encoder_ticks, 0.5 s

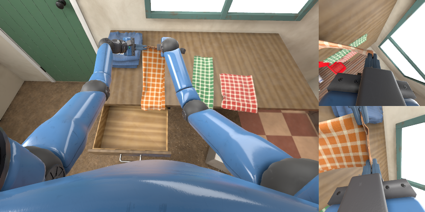R joints -19 42 65 -8 -58 -74, 800 9 1022, 75 14 -64, 65 1 76, 7. L joints 8 51 38 65 -68 43, 801 126 1020, 47 -79 -40, 65 1 76, 3. Torso joints 688. Base. Camera 95 3 1595, 47 2 -88, 4 -100 0
1829,2526,2792,1960,1388,1208,7,2138,2625,2486,2788,1269,2536,3,688,0,0,2048

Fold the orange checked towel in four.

1830,2528,2787,1960,1395,1207,7,2137,2628,2477,2791,1279,2530,4,688,0,0,2048
